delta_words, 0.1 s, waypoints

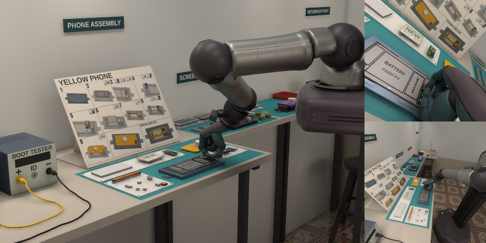R 89 510 1578, 1 100 0, -71 0 71, 0, tips 18 37 107, 19 52 108, 6 43 74, -10 40 66, -21 39 60. Camera 525, 0 24 97, 100 0 0

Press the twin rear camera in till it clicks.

R down 3 near 1 ccw 1 open 1t500506500i500500500m500500501r500500500l500500500
